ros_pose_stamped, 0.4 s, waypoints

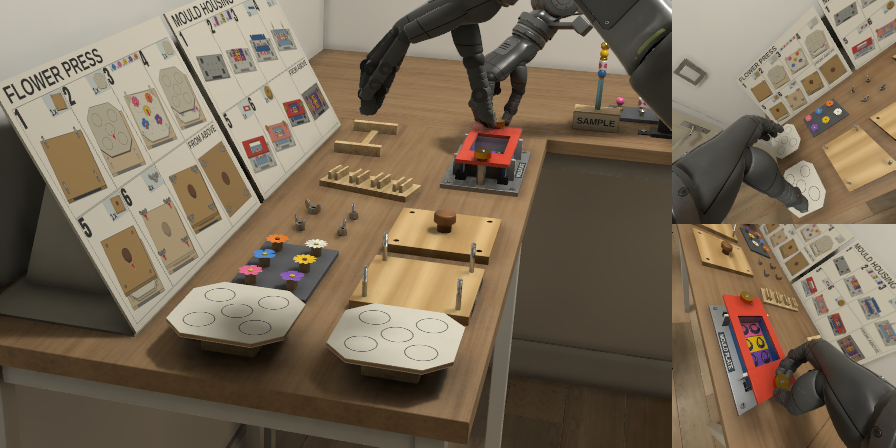R 488 -367 863, 0 0 -100, 77 64 0, 17, tips 13 31 124, 23 62 125, 7 63 125, -10 41 57, -22 41 52. L 499 307 1058, 0 0 -100, -100 0 0, 96, tips 15 12 123, 21 -106 124, 4 -106 125, -13 -107 122, -28 -104 102. Base. Camera 334 1353 1340, 22 -90 -37, -97 -25 3
right_pose: {position: {x: 0.4885, y: -0.3672, z: 0.8630}, orientation: {x: -0.426, y: -0.905, z: 0.002, w: 0.001}}
right_gripper: {position: 0.0165}
right_thumb: {thumb_x: 0.0131, thumb_y: 0.0314, thumb_z: 0.1238}
right_index: {index_x: 0.0230, index_y: 0.0624, index_z: 0.1250}
right_middle: {middle_x: 0.0074, middle_y: 0.0634, middle_z: 0.1253}
right_ring: {ring_x: -0.0098, ring_y: 0.0409, ring_z: 0.0572}
right_little: {little_x: -0.0217, little_y: 0.0407, little_z: 0.0520}
left_pose: {position: {x: 0.4992, y: 0.3065, z: 1.0583}, orientation: {x: 0.707, y: -0.707, z: -0.001, w: 0.001}}
left_gripper: {position: 0.0960}
left_thumb: {thumb_x: 0.0151, thumb_y: 0.0120, thumb_z: 0.1231}
left_index: {index_x: 0.0211, index_y: -0.1057, index_z: 0.1242}
left_middle: {middle_x: 0.0040, middle_y: -0.1062, middle_z: 0.1253}
left_ring: {ring_x: -0.0125, ring_y: -0.1069, ring_z: 0.1216}
left_little: {little_x: -0.0281, little_y: -0.1044, little_z: 0.1022}
base: {forward: 0.0000, left: 0.0000, turn_left: 0.000}

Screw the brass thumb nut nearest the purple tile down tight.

right_pose: {position: {x: 0.4887, y: -0.3667, z: 0.8625}, orientation: {x: -0.703, y: -0.711, z: -0.002, w: 0.001}}
right_gripper: {position: 0.0011}
right_thumb: {thumb_x: 0.0201, thumb_y: 0.0654, thumb_z: 0.1088}
right_index: {index_x: 0.0210, index_y: 0.0444, index_z: 0.1180}
right_middle: {middle_x: 0.0054, middle_y: 0.0443, middle_z: 0.1162}
right_ring: {ring_x: -0.0098, ring_y: 0.0422, ring_z: 0.0559}
right_little: {little_x: -0.0215, little_y: 0.0409, little_z: 0.0513}
left_pose: {position: {x: 0.4992, y: 0.3063, z: 1.0585}, orientation: {x: 0.707, y: -0.707, z: -0.001, w: 0.001}}
base: {forward: 0.0000, left: 0.0001, turn_left: 0.000}
